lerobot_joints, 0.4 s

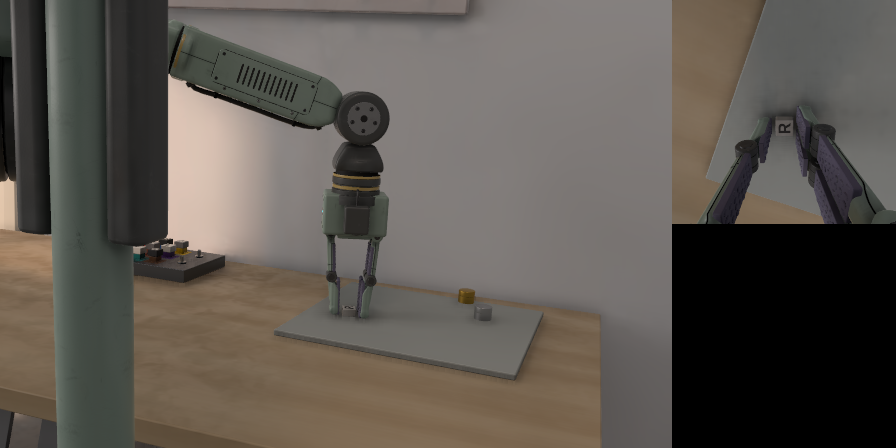R joints -39 106 103 108 78 73 -87, 696 -111 748, 0 0 -100, 37 -93 0, 25. Torso joints 582. Base. Camera -241 -390 1027, 94 30 -18, 32 -95 6
{"j1.pos": -38.7, "j2.pos": 105.7, "j3.pos": 102.9, "j4.pos": 107.6, "j5.pos": 78.4, "j6.pos": 73.2, "j7.pos": -87.0, "grip.pos": 21, "t1.pos": 582.2, "forward.pos": 0.0, "left.pos": 0.0, "turn_left.pos": 0.0}

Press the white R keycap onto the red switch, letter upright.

{"j1.pos": -38.6, "j2.pos": 105.7, "j3.pos": 102.9, "j4.pos": 107.6, "j5.pos": 78.4, "j6.pos": 73.2, "j7.pos": -87.0, "grip.pos": 0, "t1.pos": 582.2, "forward.pos": 0.1, "left.pos": 0.0, "turn_left.pos": 0.0}
